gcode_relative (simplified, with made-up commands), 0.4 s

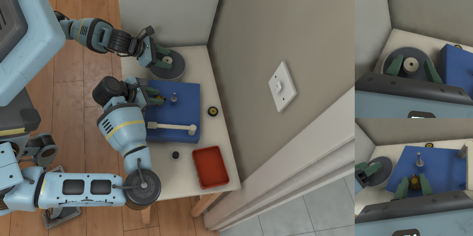R 574 -124 88, 78 -9 -61, -11 -99 1, 30. L 695 20 63, 78 -31 -55, -38 -93 0, 56. Base. Camera 301 -576 984, 29 35 -89, 86 -50 9

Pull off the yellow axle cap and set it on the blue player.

T1 G91 G1 X0.2 Y0.0 Z-4.4 A0.0 B0.0 C0.0 S2.4
T2 G91 G1 X-17.6 Y-29.8 Z12.3 A0.3 B0.6 C-14.0 S16.1
